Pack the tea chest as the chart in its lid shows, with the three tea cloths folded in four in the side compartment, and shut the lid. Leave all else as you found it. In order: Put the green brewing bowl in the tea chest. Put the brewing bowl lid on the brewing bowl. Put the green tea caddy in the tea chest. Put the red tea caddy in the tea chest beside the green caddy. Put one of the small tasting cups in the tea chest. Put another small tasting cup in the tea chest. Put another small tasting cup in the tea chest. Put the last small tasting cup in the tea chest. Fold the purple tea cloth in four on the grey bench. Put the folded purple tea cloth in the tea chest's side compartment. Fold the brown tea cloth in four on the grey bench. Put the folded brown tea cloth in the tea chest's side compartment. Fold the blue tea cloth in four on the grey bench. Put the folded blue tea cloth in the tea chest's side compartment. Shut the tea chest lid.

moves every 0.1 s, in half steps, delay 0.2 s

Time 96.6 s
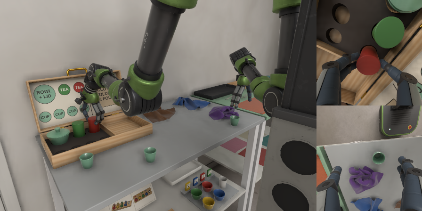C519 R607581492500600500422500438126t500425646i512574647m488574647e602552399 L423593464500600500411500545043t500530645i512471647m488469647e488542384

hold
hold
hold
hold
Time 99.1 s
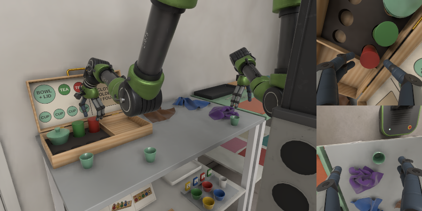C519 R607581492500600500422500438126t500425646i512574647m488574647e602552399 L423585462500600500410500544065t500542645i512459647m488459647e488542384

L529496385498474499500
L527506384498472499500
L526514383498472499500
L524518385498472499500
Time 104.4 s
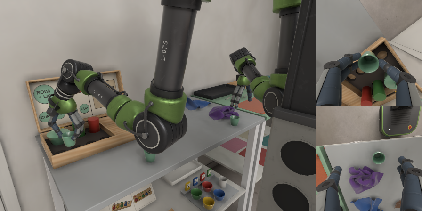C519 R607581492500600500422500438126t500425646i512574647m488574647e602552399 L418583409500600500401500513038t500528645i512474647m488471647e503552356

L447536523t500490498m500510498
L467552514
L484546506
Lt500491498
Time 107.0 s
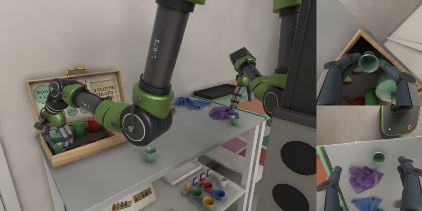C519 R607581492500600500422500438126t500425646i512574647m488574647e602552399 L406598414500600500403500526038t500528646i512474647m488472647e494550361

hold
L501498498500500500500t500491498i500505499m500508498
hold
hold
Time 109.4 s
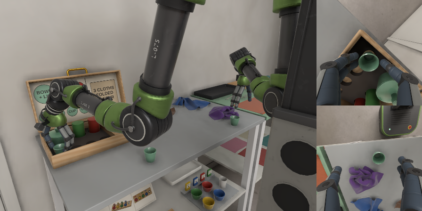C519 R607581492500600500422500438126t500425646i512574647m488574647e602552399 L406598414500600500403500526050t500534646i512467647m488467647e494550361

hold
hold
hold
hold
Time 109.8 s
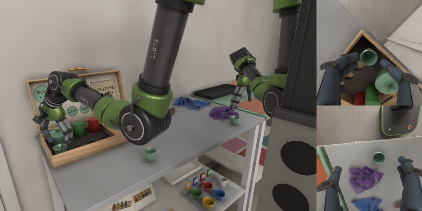C519 R607581492500600500422500438126t500425646i512574647m488574647e602552399 L406592414500600500403500526050t500534646i512467647m488467647e493550361

L531476496t500504500i500496500m500496500
L561458494t500508500i500492500m500492500
L594456491502504501500
L611470491
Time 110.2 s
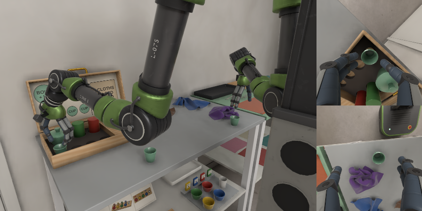C519 R607581492500600500422500438126t500425646i512574647m488574647e602552399 L409589414500600499403500525056t500537646i512464647m488464647e495551360

L621488490500506500500
L622498491500506500500
L621504493500508500500
L623504494501508498500
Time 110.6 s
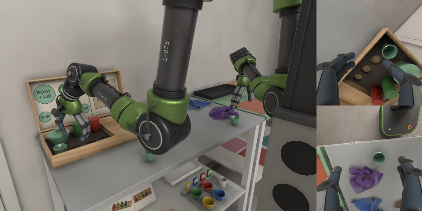C519 R607581492500600500422500438126t500425646i512574647m488574647e602552399 L425586412499600500404499528065t500542646i512460647m488459647e504553355

L624504492499508497500
L624504492499506497500
L622506491498506499500
L622506491501506498500
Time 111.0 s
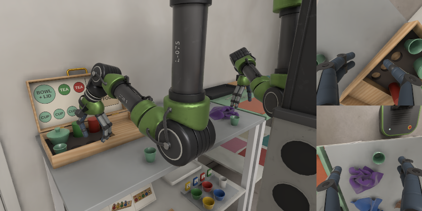C519 R607581492500600500422500438126t500425646i512574647m488574647e602552399 L445586412499600500405499532065t500542646i512459647m488459647e516553345

L622506491501508498500
L622504491501508498500
L622504491
L622504491501506498500
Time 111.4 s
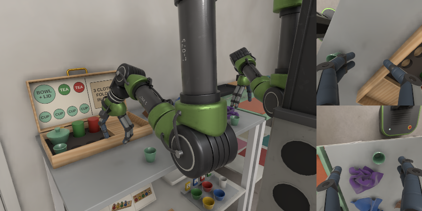C519 R607581492500600500422500438126t500425646i512574647m488574647e602552399 L467587410499600500407499536065t500542646i512459647m488459647e523551330

L622506491501508498500
L617506492
L584504495
L548502495499502497500
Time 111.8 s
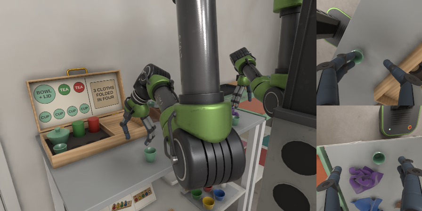C519 R607581492500600500422500438126t500425646i512574647m488574647e602552399 L486588409499600500408499539065t500542646i512459647m488459647e519549319

hold
hold
hold
hold
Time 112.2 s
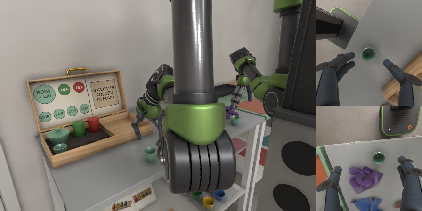C519 R607581492500600500422500438126t500425646i512574647m488574647e602552399 L492589409500600500408500540065t500542646i512459647m488459647e517548317

L500524500
L500548500
L498568499500502500500
L498570499
L498552499
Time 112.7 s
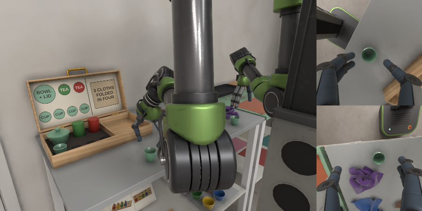C519 R607581492500600500422500438126t500425646i512574647m488574647e602552399 L492592409500600500408500540065t500542646i512459647m488459647e517548317

hold
hold
hold
hold
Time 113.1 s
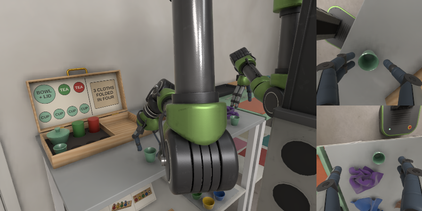C519 R607581492500600500422500438126t500425646i512574647m488574647e602552399 L492601409500600500409500541065t500542646i512459647m488459647e517548316

hold
Lt500492500i500508500m500508500
Lt500488500i500512500m500512500
Lt500488500i500512500
Lt500488500i500512500m500513500
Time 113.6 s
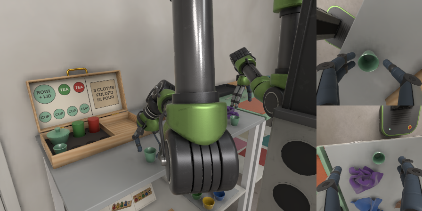C519 R607581492500600500422500438126t500425646i512574647m488574647e602552399 L492601409500600500409500541059t500539646i512462647m488462647e517548316

Lt500487500i500513500m500513500
Lt500498499i500501499m500502499
Lt500495498i500502499m500504498
Lt500492497i500504498m500506497
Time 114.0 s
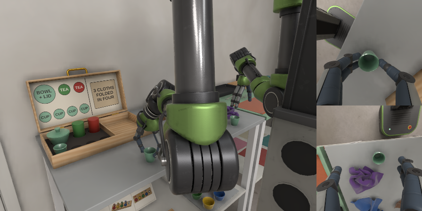C519 R607581492500600500422500438126t500425646i512574647m488574647e602552399 L492601409500600500409500541039t500529647i512473648m488472648e517548316

Lt500491497i500506498m500507498
Lt500491497i500507498m500509498
Lt500491498
hold
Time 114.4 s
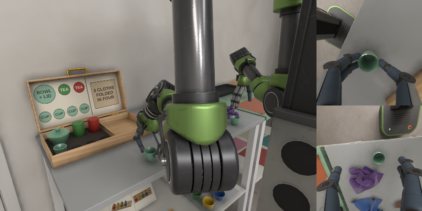C519 R607581492500600500422500438126t500425646i512574647m488574647e602552399 L492601409500600500409500541038t500528645i512473647m488471647e517548316

hold
L500468500
L498438499
L494412501500498500500
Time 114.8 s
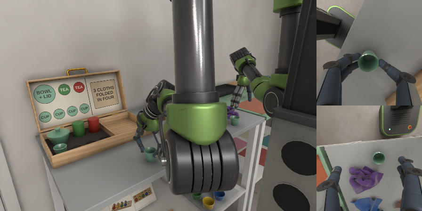C519 R607581492500600500422500438126t500425646i512574647m488574647e602552399 L492601409500600500409500541038t500528645i512473646m488471647e517548316

L484408502
L462426507
L437448512500498500500
L416472515500496500500
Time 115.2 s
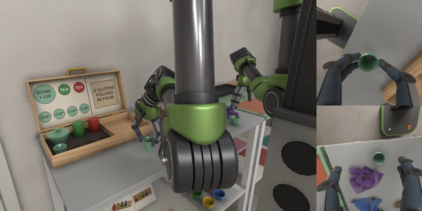C519 R607581492500600500422500438126t500425646i512574647m488574647e602552399 L490587410500600500408500540038t500528645i512473646m488471647e518549319

L408486517
L404494516499496502500
L401498517499496502500
L401498517
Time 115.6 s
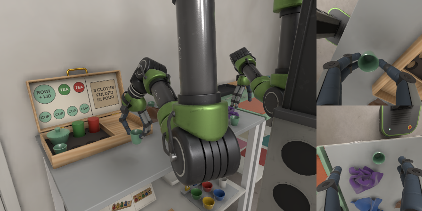C519 R607581492500600500422500438126t500425646i512574647m488574647e602552399 L476583412501600500408501539038t500528645i512473646m488472647e521551328

L401498517501496503500
L401498517
L401498517501496503500
L401498517
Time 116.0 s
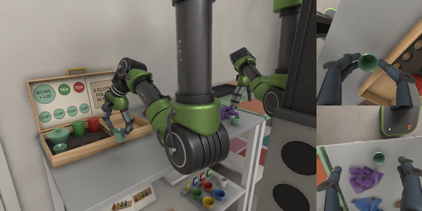C519 R607581492500600500422500438126t500425646i512574647m488574647e602552399 L462583415501600500407501537038t500528645i512473646m488472647e520553336

L401498517500496500500
L403498518
L403498518500496500500
L404498516
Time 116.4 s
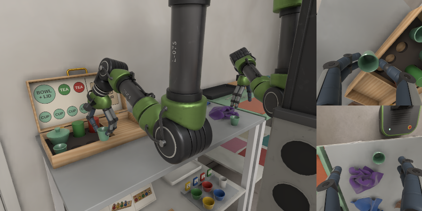C519 R607581492500600500422500438126t500425646i512574647m488574647e602552399 L446583418501600500406501535038t500528645i512473646m488472647e514553346

L404498516501496503500
L404502516501496503500
L406510516
L428534513
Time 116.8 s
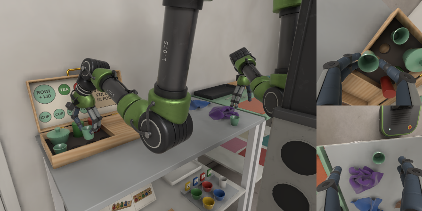C519 R607581492500600500422500438126t500425646i512574647m488574647e602552399 L430583421501600500406501533038t500528645i512473646m488472647e505553356

L450554508
L475550503
hold
hold
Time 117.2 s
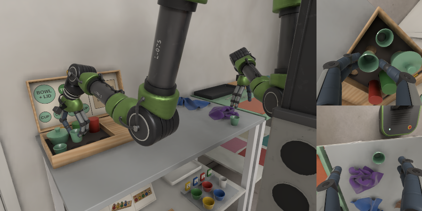C519 R607581492500600500422500438126t500425646i512574647m488574647e602552399 L418589424501600499405501532038t500528645i512473646m488472647e498551361

L501502498
hold
hold
L501512498500498500500
L501522498
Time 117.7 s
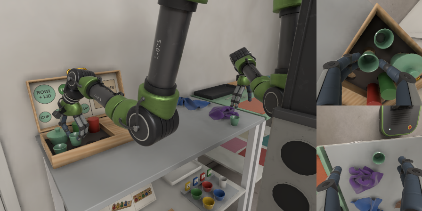C519 R607581492500600500422500438126t500425646i512574647m488574647e602552399 L418592424500600500405500532038t500528645i512473646m488472647e498551361

L502522497
hold
hold
hold
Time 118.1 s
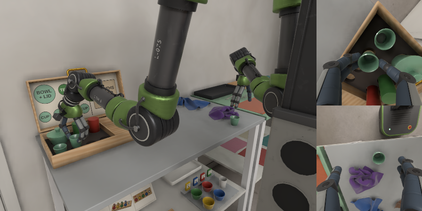C519 R607581492500600500422500438126t500425646i512574647m488574647e602552399 L418595424500600500405500532038t500528645i512473646m488472647e498551361

hold
L500500500
L500504500
L500508500
L501512498
